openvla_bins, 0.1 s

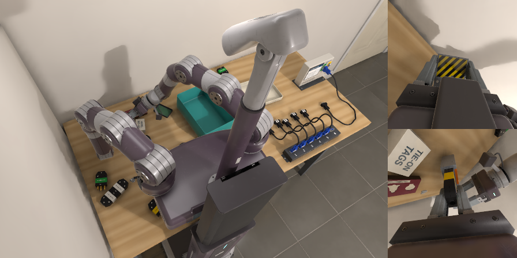R -318 -56 1366, -79 52 34, -7 47 -88, 23. L -453 -56 1360, -32 -68 65, 59 -69 -42, 64. Base. Camera 2044, 7 -54 -84

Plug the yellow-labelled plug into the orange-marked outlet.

128 128 128 128 128 128 113 128 128 128 128 128 128 146 128 128 128
